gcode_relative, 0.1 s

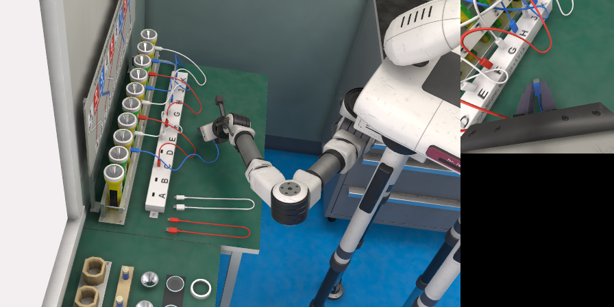R 683 81 812, 61 -28 -74, -42 -91 0, 15. Base. Camera 24 1297 2285, 28 -60 -75, -84 -53 12

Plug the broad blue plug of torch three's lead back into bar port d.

G91 G1 X-0.1 Y0.0 Z6.3 A0.0 B0.0 C0.0 S8.1
